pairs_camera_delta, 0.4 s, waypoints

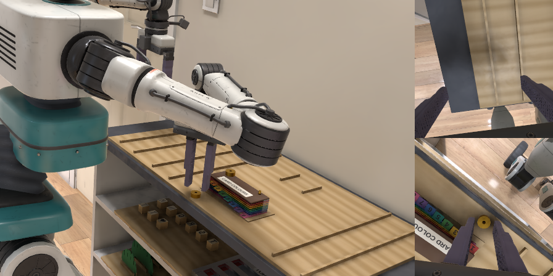R -24 106 1286, -11 93 36, -92 -23 33, 33. L -162 -142 1590, -11 93 35, 59 35 -73, 128. Base. Camera 1399, 11 -93 -35

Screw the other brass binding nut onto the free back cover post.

R: position x=-3 y=+19 z=+7 rotation rx=+0.0 ry=+0.1 rz=+0.1
